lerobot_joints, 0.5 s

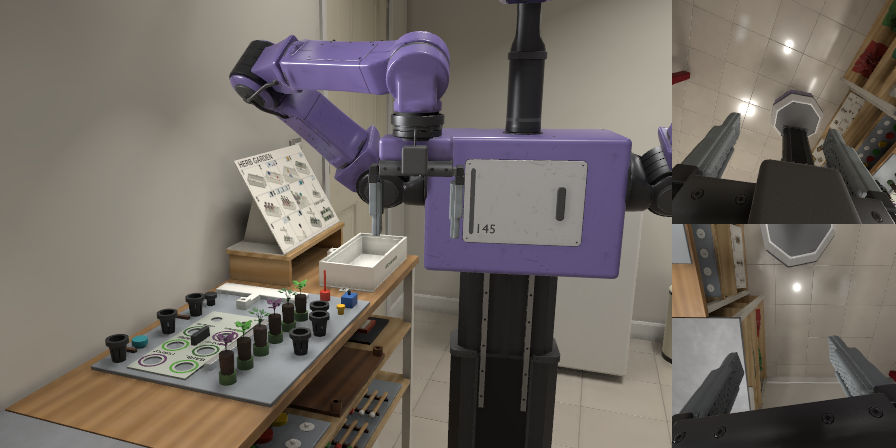R joints 151 45 57 116 -15 -106 91, 389 -165 402, 0 0 -100, 0 100 0, 94. L joints 154 13 23 69 15 -110 51, 543 219 485, 0 0 -100, 0 -100 0, 94. Torso joints 822. Base. Camera 1220 -108 613, -95 -19 -24, -19 98 -1
{"right_j1.pos": 151.1, "right_j2.pos": 45.5, "right_j3.pos": 56.9, "right_j4.pos": 116.2, "right_j5.pos": -14.6, "right_j6.pos": -106.3, "right_j7.pos": 91.0, "right_grip.pos": 100, "left_j1.pos": 153.9, "left_j2.pos": 12.7, "left_j3.pos": 22.6, "left_j4.pos": 68.6, "left_j5.pos": 15.2, "left_j6.pos": -110.4, "left_j7.pos": 51.3, "left_grip.pos": 100, "t1.pos": 822.0, "forward.pos": 0.0, "left.pos": 0.0, "turn_left.pos": 0.0}

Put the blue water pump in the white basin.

{"right_j1.pos": 151.0, "right_j2.pos": 45.5, "right_j3.pos": 56.8, "right_j4.pos": 116.0, "right_j5.pos": -14.6, "right_j6.pos": -106.4, "right_j7.pos": 90.9, "right_grip.pos": 100, "left_j1.pos": 153.8, "left_j2.pos": 12.5, "left_j3.pos": 22.6, "left_j4.pos": 68.5, "left_j5.pos": 15.3, "left_j6.pos": -110.4, "left_j7.pos": 51.4, "left_grip.pos": 100, "t1.pos": 822.0, "forward.pos": 15.8, "left.pos": -1.1, "turn_left.pos": -8.8}
